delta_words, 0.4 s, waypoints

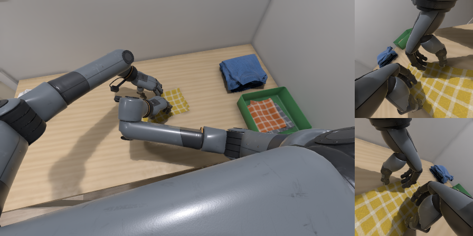R -88 627 350, 0 100 1, 66 -1 75, 40, tips 17 19 124, 26 75 125, 6 75 125, -15 75 121. L -124 626 434, 2 100 0, -100 2 2, 38, tips 17 -19 123, 26 -74 125, 6 -74 125, -15 -74 121. Base. Camera 667, 0 89 46, 100 0 0

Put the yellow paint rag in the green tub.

R right 2 down 21 away 2 open 1t500500500i500499500m500500500r500500500 L right 2 down 20 tipaway 0 open 1t500500500i500500500m500500500r500500500
